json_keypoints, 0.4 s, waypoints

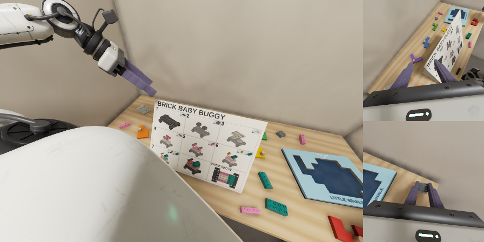R 589 -447 69, 48 -50 -72, -72 -69 0, 30. L 333 443 324, 58 -27 -77, -42 -91 0, 72. Base. Head 46 44. Camera 127 59 549, 50 52 -70, 72 -69 0
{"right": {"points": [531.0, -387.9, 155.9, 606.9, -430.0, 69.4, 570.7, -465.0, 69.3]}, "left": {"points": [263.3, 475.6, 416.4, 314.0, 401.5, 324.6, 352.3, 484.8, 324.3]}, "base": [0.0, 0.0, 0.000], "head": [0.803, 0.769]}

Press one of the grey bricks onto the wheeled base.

{"right": {"points": [483.2, -419.0, 319.3, 560.5, -441.0, 229.7, 552.8, -459.7, 229.9]}, "left": {"points": [263.0, 475.3, 416.6, 313.8, 401.3, 324.7, 352.0, 484.7, 324.5]}, "head": [0.800, 0.769]}
